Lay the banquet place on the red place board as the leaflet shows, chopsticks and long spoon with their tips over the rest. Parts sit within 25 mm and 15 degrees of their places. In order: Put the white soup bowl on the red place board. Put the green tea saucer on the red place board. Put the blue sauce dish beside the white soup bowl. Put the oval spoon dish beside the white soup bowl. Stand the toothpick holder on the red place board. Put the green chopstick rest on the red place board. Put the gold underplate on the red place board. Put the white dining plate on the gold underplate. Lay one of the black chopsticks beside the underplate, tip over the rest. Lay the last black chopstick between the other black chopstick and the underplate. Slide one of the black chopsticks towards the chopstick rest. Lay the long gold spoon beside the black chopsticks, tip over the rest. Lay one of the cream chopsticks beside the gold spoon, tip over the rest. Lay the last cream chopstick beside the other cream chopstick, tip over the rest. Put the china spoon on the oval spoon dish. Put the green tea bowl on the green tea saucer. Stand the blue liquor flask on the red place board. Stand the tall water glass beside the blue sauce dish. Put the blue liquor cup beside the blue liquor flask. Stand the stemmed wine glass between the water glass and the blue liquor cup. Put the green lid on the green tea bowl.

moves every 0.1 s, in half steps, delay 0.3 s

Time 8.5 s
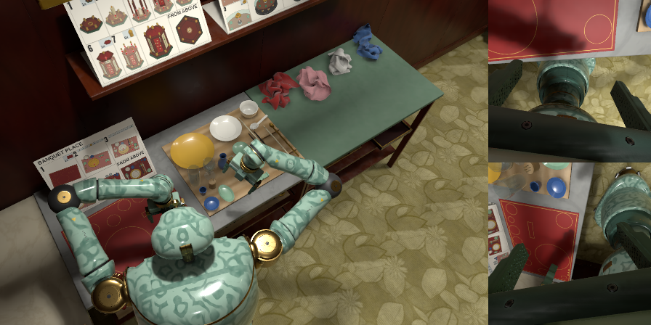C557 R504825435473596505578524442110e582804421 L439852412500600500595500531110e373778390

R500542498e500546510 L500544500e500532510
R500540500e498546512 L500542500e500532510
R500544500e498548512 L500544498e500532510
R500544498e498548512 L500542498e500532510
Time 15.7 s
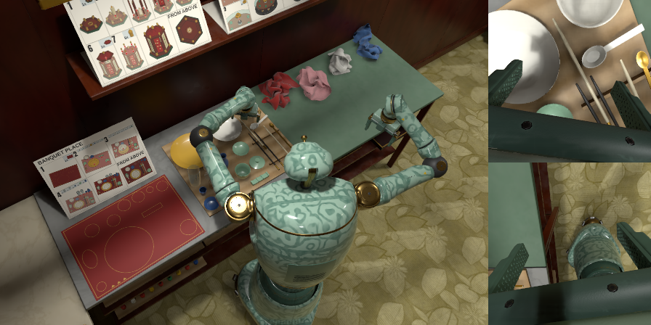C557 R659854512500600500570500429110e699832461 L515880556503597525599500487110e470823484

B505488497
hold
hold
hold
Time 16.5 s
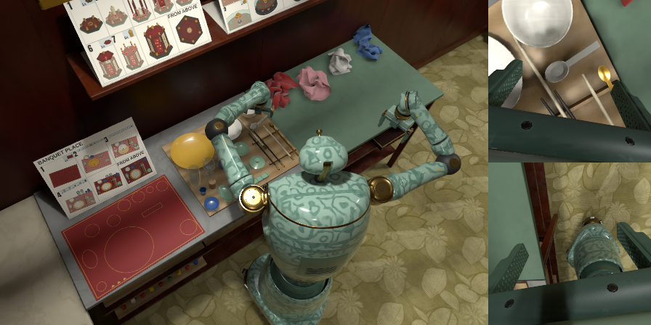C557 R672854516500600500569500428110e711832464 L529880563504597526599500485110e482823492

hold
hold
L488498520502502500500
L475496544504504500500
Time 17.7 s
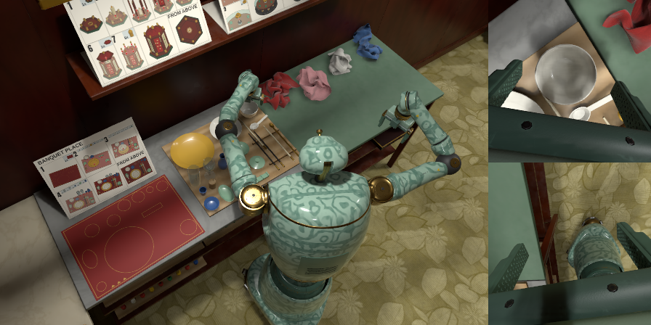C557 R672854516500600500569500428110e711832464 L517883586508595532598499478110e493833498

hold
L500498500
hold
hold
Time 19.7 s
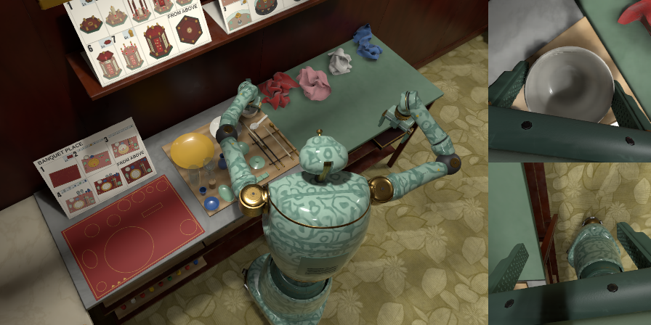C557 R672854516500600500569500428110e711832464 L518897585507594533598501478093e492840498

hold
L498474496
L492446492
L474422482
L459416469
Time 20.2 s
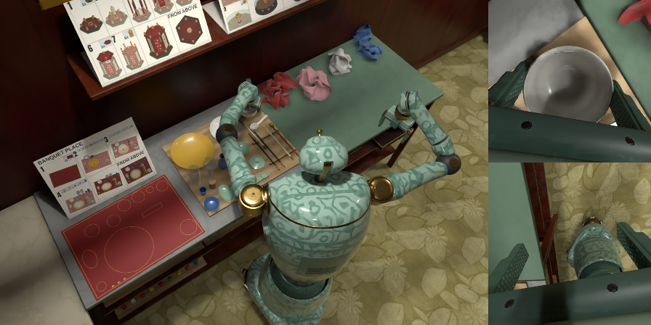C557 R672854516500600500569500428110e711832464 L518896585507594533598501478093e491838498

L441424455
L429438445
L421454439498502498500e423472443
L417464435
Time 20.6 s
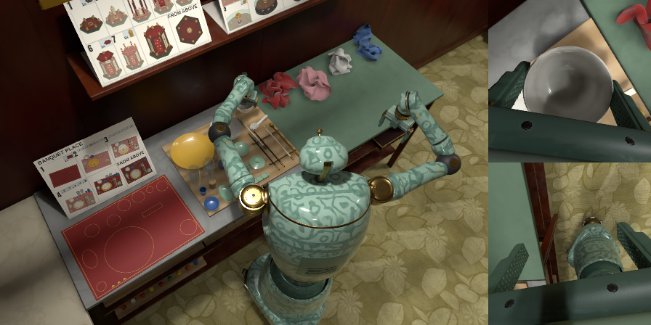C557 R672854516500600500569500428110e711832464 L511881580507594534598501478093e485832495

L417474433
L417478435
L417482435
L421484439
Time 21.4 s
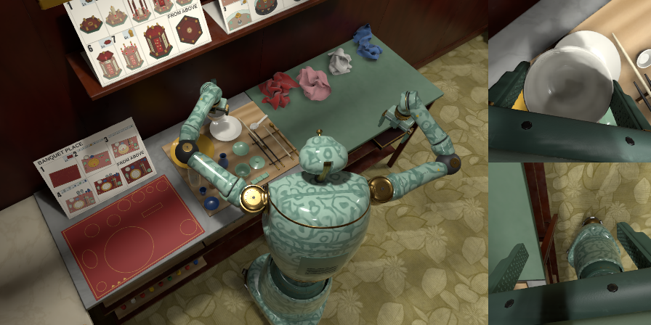C557 R672854516500600500569500428110e711832464 L477869554508594534597500477093e455827468

hold
hold
B500501502
B499505505
B498506507
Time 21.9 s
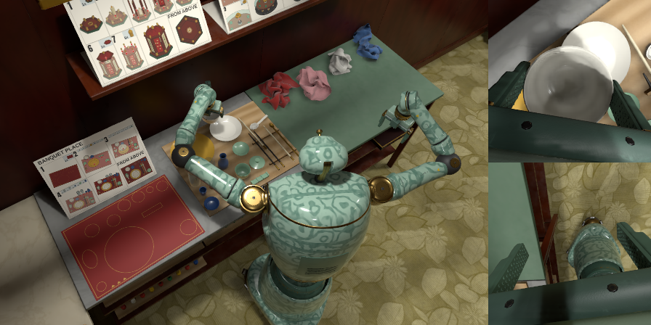C557 R672854516500600500569500428110e711832464 L473868551508594533597500477093e451827464

hold
B500502502
L506496500500500500500 B500502502
L500498500 B499502503
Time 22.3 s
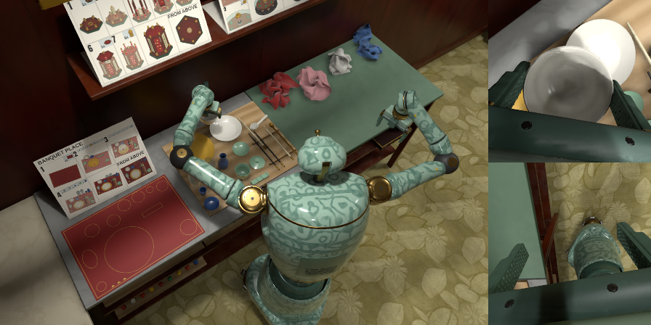C557 R669854517500600500570500428110e709832465 L469868550507594533598500479093e449827461

B499503504
B499505505
B499506506
B499506507
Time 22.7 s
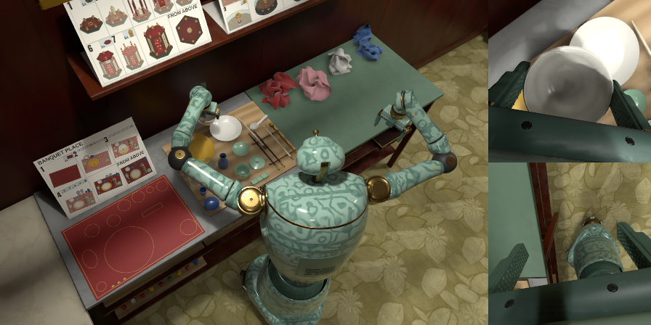C557 R667854517500600500570500429110e707832466 L468868549507594533598500479093e448827460

B498507509
B498508510
B498508510
B498509510
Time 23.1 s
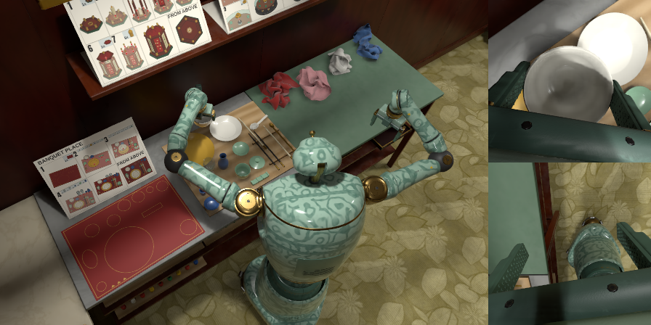C557 R663854518500600500572500430110e704832468 L463868546507594533598500481093e445827457

B497509511
B497510512
B498510512
B498510512
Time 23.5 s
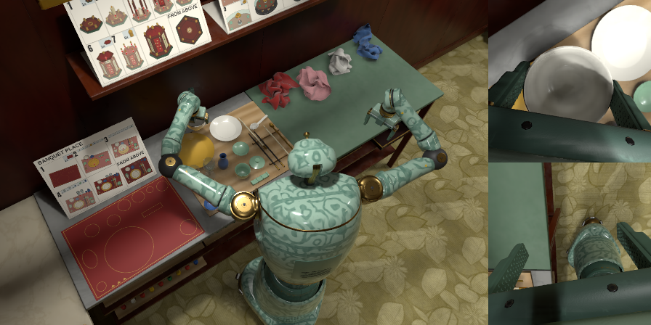C557 R656854519500600500574500432110e698832470 L455868541506594534599500484093e440827452

B497510512
B497511512
B497511512
B497510512
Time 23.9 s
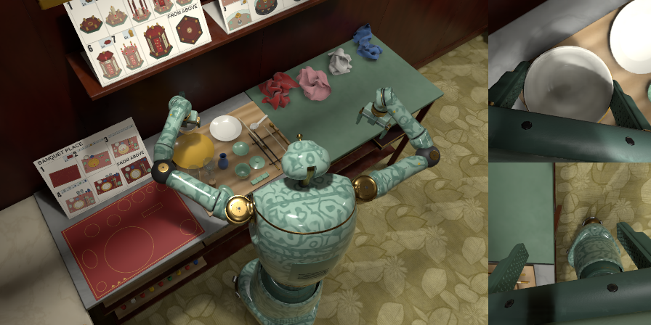C557 R647854520500600500576500435110e692832473 L446868535504594534599500488093e434827445

B498509512
B498509511
B498509511
B498509510
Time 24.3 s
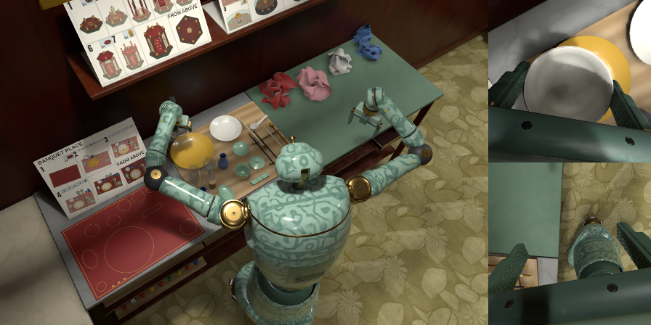C557 R639854521500600500578500438110e685832475 L437868528503594534600500491093e428827438

B498508509
B498507508
B498506507
B499505506
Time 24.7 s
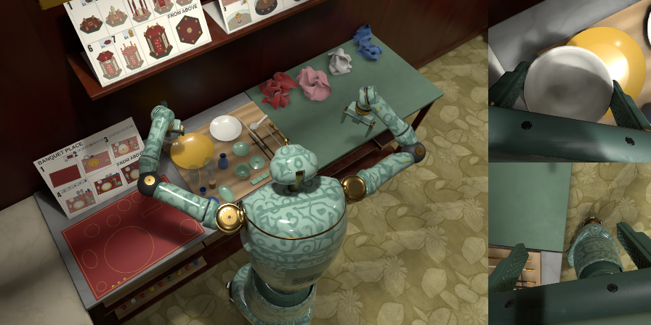C557 R631854521500600500580500441110e678832477 L429868522502594534600500495093e423827431

B499504505
B499503504
B499502503
hold
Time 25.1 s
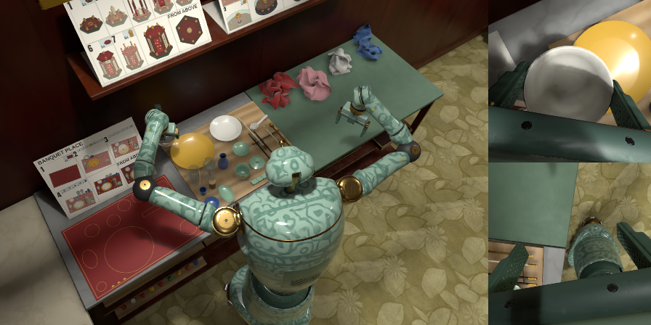C557 R625854521500600500582500443110e674832478 L423868517501594534600500497093e419827426

hold
B500501501
hold
B500501501
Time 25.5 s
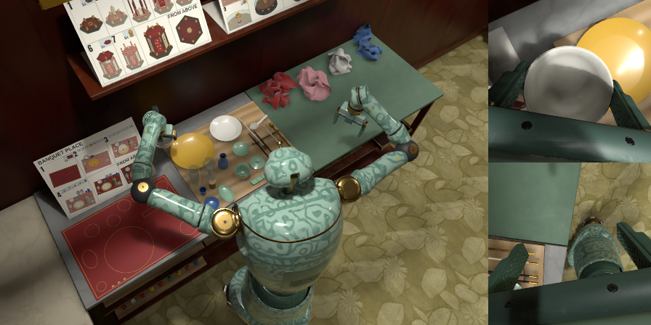C557 R624854521500600500582500443110e673832479 L422868515501594534600500498093e419827425

B500501502
B500502502
B500502502
B499502503
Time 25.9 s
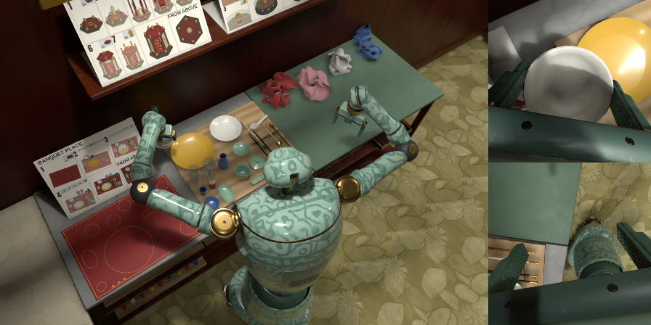C557 R623854521500600500582500443110e672832479 L421868515501594534600500498093e418827424

B499503503
B499503503
B499503504
B499504505
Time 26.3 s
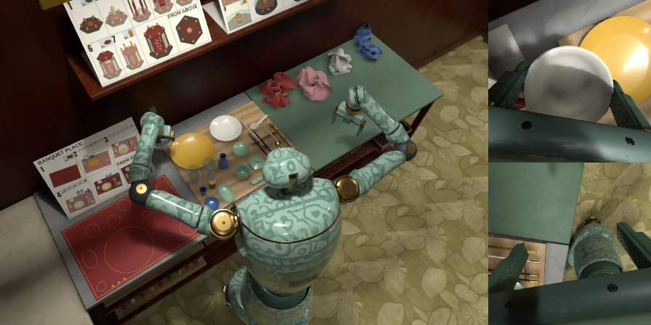C557 R621854521500600500583500444110e671832479 L420868514501594534600500499093e417827423

B499504504
B499504504
B499504505
B499504506
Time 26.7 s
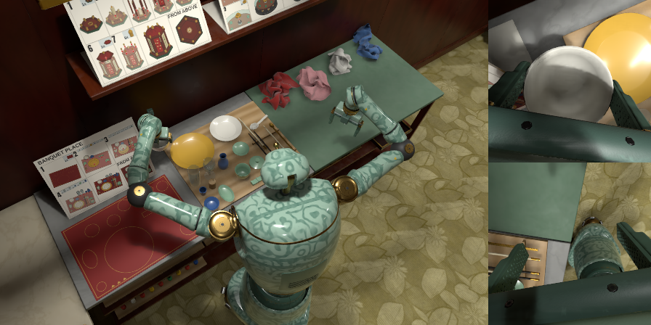C557 R618854521500600500584500445110e668832480 L417868511500594534600500500093e415827420

B499505506
B499505506
B499505506
B499505506
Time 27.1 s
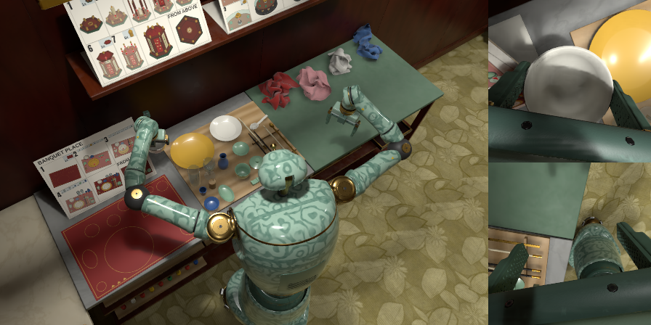C557 R615854521500600500584500446110e665832480 L414868508500594534600500501093e414827417

B499505506
B499505506
B498505506
B498506506
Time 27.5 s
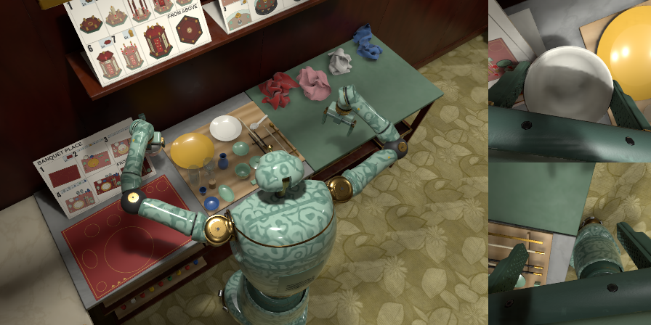C557 R611854521500600500585500448110e662832481 L410868504499594534600500503093e411827414

B499506506
B499505506
B499505507
B499505506
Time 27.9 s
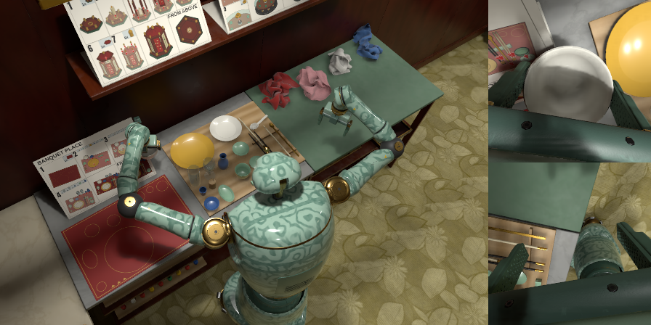C557 R606854520500600500586500449110e657832482 L405868499498594534600500505093e408827409

B499505506
B498505506
B498505506
B499505505
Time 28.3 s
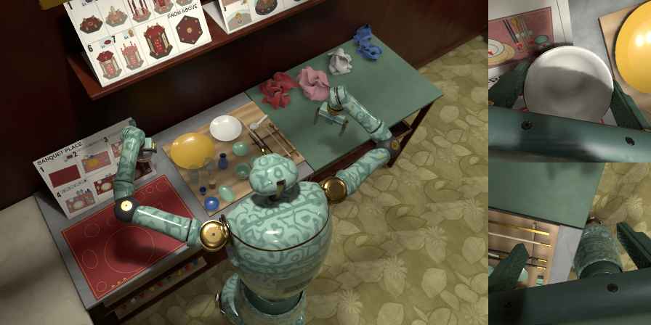C557 R602854520500600500587500451110e654832483 L401868496498594534600500507093e407827406

B499504505
B499504505
B499504505
B499504504
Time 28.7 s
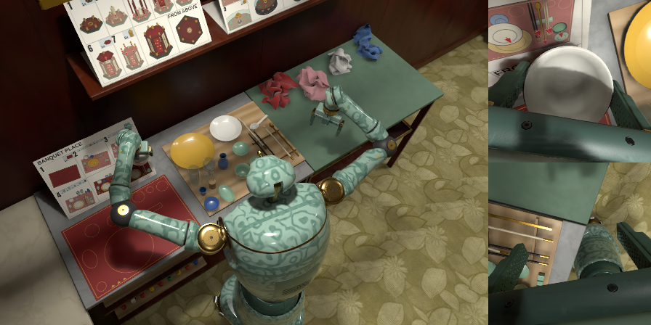C557 R598854520500600500588500452110e651832483 L398868492497594534600500509093e405827402

B499503504
B500503504
B500503504
B499503503
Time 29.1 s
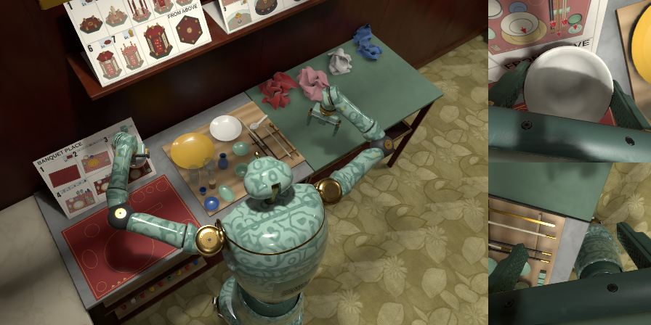C557 R594854519500600500589500454110e648832483 L394868488497594534599500510093e403827398

B499502502
B500502502
hold
B499501502
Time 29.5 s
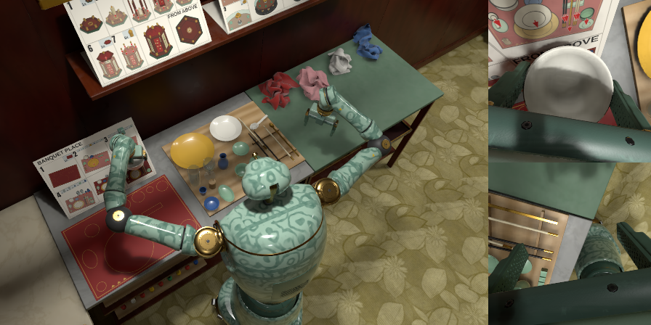C557 R592854519500600500589500455110e646832484 L392868486496594534599500511093e402827396

hold
hold
B500503502
B498511513
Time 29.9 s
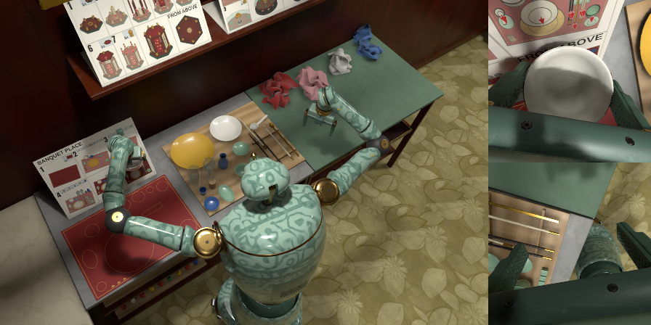C557 R590854519500600500589500455110e645832484 L391868485496594534599500512093e401827395

B494523528
B490533540
B489539546
B489539546
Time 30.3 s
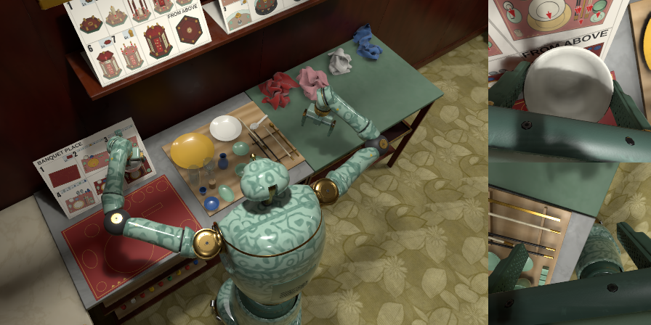C557 R587855519500600499590500457110e641832484 L389868482495594533599500513093e399827392

B491533540
B494522527
B497510512
hold
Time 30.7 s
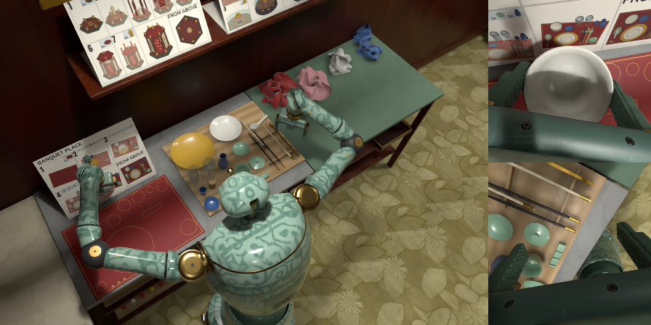C557 R553854511500600500595500470110e610832485 L362868445491594533596499528093e385827355

hold
hold
hold
hold
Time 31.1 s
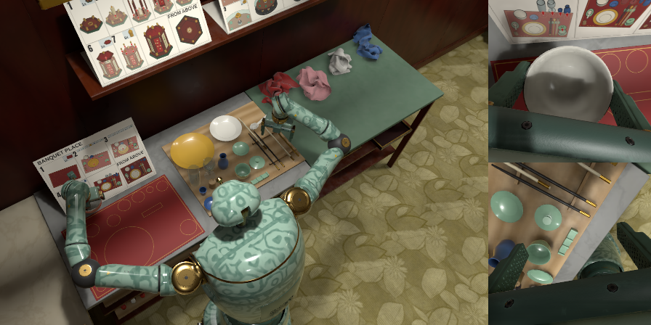C557 R546854508500600500596500473110e606832484 L357868436490594533595500531093e384827350

hold
hold
hold
L494510478
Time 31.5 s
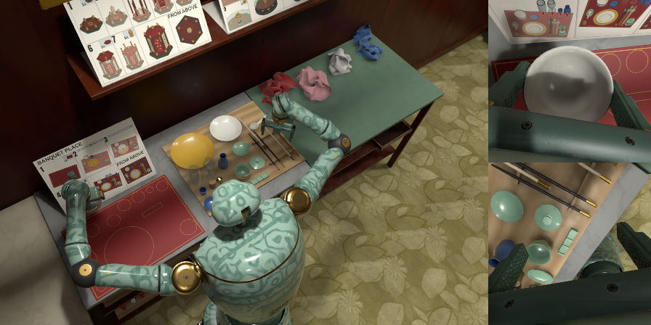C557 R546854508500600500596500473110e606832484 L357868436490594533595500531093e384827350

L485524456
L479544440
L479562436500502500500
L483578446
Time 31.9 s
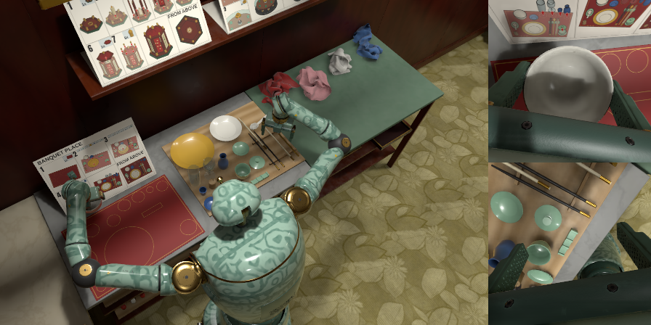C557 R546854509500600500596500473110e606832484 L357869435490594532595500531093e384828348

L489580462
L496566478
L498544490
L500520496
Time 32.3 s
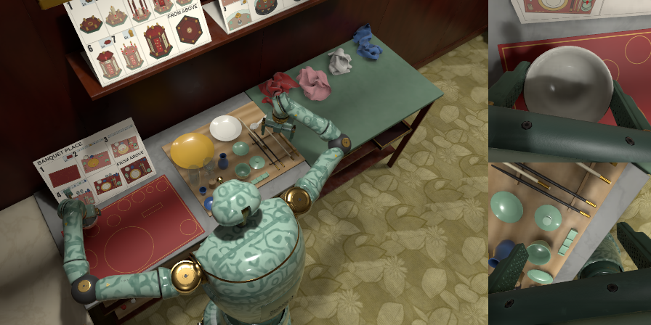C557 R546854508500600500596500473110e606832484 L352882423490594533595500530093e384834337

hold
L502498498
hold
L500500500
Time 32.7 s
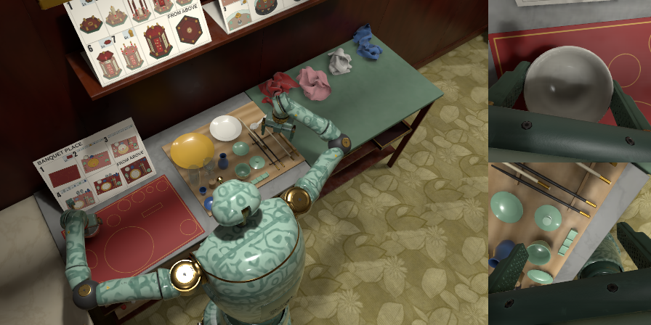C557 R546854508500600500596500473110e606832484 L351893420490594533595500530093e384838335

L498508506
L498514512
L498518512
L498518508
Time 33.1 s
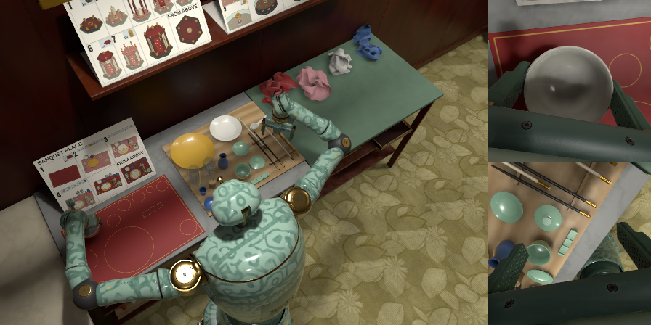C557 R546854508500600500596500473110e606832484 L351894421490594533595500530093e384838336

L498516504
L500512500
L500504500
L500500500500500500517
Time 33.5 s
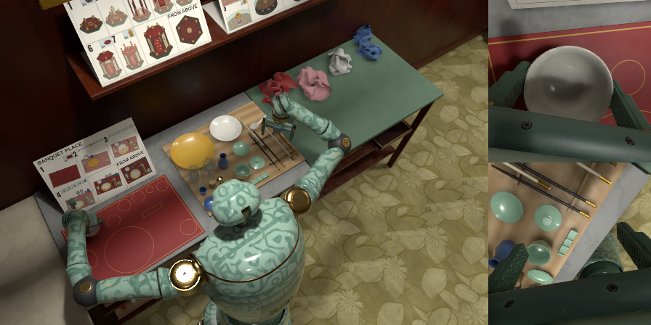C557 R546854508500600500596500473110e606832484 L350898423490594533595500530093e384839338

hold
hold
hold
hold
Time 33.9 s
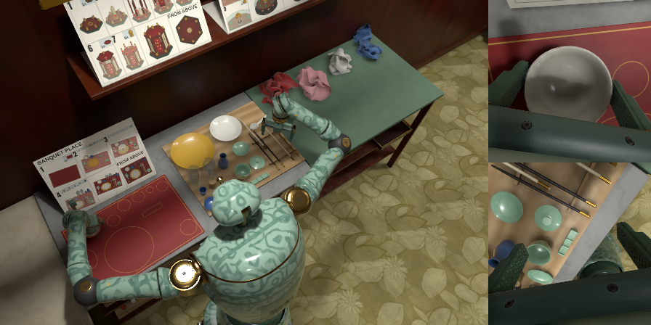C557 R546854508500600500596500473110e606832484 L350899423490594533595500530110e384840338

hold
R480506508500500500493 L502472500
R456516519500498500500e470492520 L502444498e502474494
R436524529e456486529 L504418496498500500500e502468496
R427528535500498502500e445490533 L512404490496500498500e502466498
R421538537500496502500 L526402480492500496500
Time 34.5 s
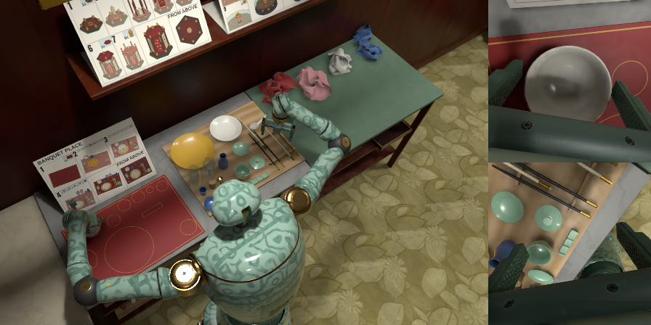C557 R543855510500600500596500474103e602831487 L350895423490594533595500530110e384838338

R421546535 L540406469486500494500
R427556533502498502500 L557422455478500492500
R432564531502498502500 L571440445474502490500
R442574527 L579458437472502490500
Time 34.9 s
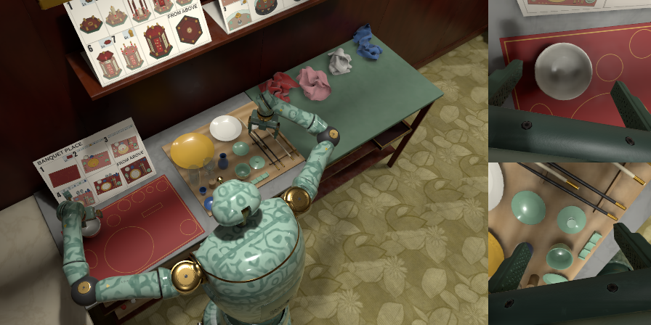C557 R529862517501600499597499476103e593830492 L353878420491595530595500530110e385832336

R452582523502498502500 L579470437470500490500
R462584517 L565478449476500490500
R474580512 L543484465482500492500
R484564506 L524492482
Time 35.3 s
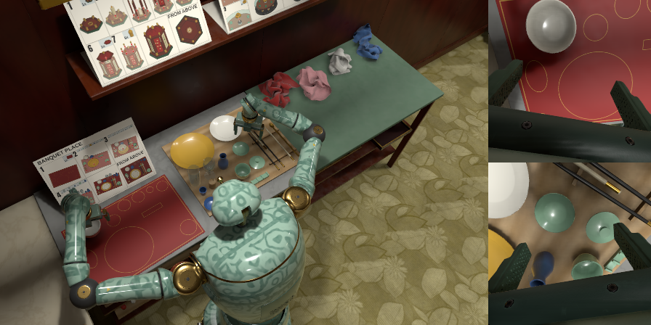C557 R513878524501600499597499477103e578837499 L369864407496599511596500530110e387825332

R490544504 L508498494
R496522502 L502500498
hold
hold
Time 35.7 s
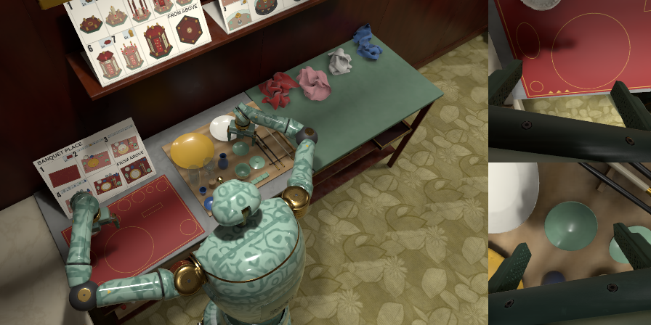C557 R509893526501600500597499478103e575843499 L377861401500600501595500530110e387824331

hold
R504514494498498500500
R506528490
R506532492
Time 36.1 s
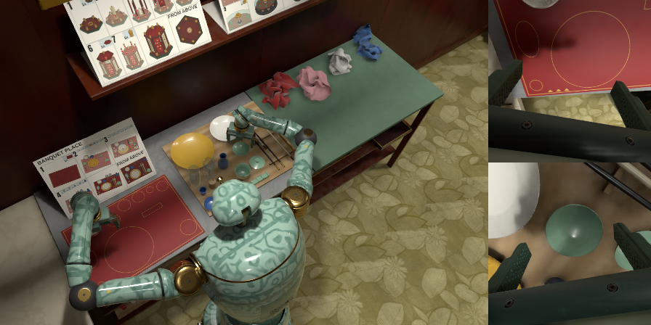C557 R508896527500600500597500478103e575844499 L377861401500600500596500530110e387824331

R504526496
R502524498
R500520498
R500512498
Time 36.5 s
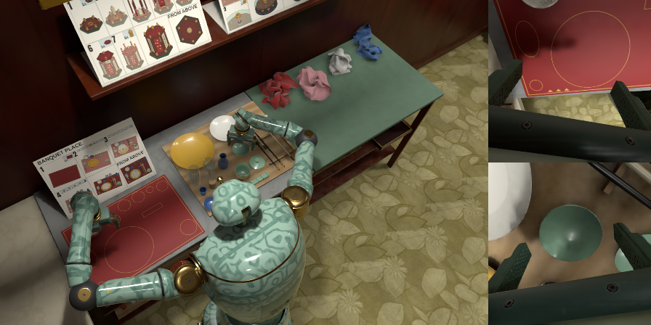C557 R509900526500600499598500479103e576846499 L377861401500600500596500530110e387824331

R500502500
hold
R500498500500500502465
hold
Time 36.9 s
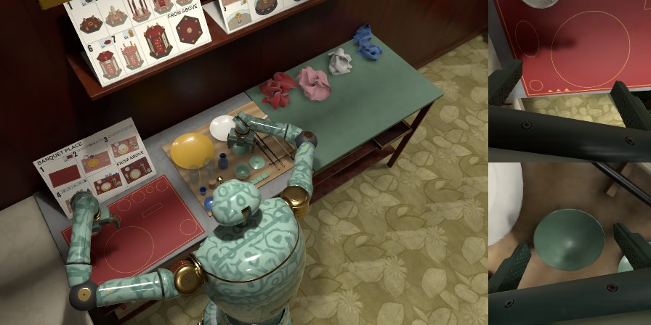C557 R509905525500600499598500479103e576848499 L377861401500600500596500530110e387824331

hold
hold
hold
hold
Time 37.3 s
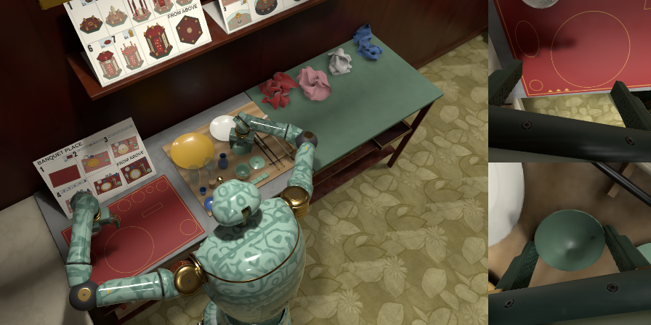C557 R509905525500600499598500479081e576848499 L377861401500600500596500530110e387824331

R500472496
R498442494
R494414484
R488400472
R479400456500500498500
R471410442
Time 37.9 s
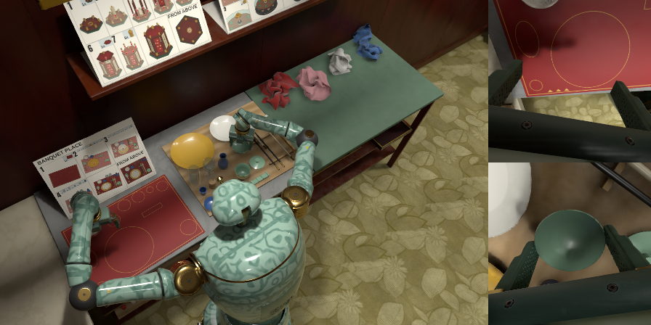C557 R509897525499600500598501478081e577846499 L377861401500600500596500530110e387824331

R463426427e468470505
R457440417e460480505
R453456409e450484505
R448470403e442490505
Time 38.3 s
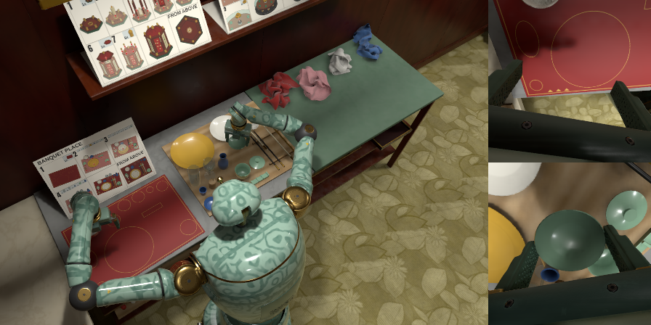C557 R502875512500600500598500478081e572835500 L377861401500600500596500530110e387824331

R446482401e434496503
R448492399e430504501
R448502399e422512497
R448510399
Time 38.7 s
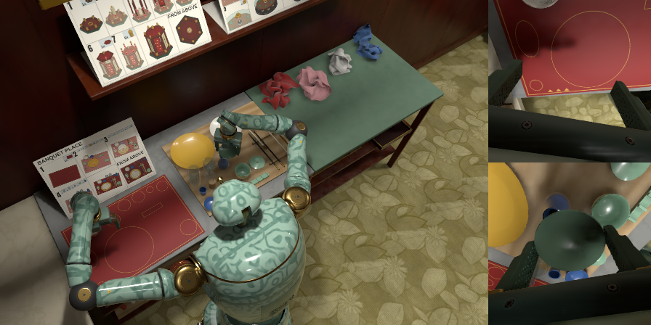C557 R491868492500600500598500478081e560832501 L377861401500600500595500530110e387824331

R446518401
R448524401
R448530401
R448536403e411538469
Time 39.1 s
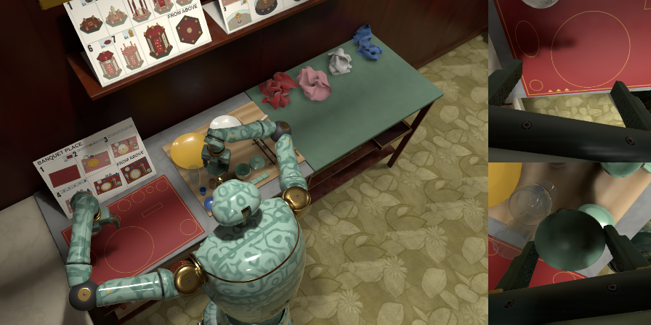C557 R479869471501600501598500478081e542835500 L377861401500600500596500530110e387824331

R450542407e413544463
R453548409
R455554411
R457560415498500502500
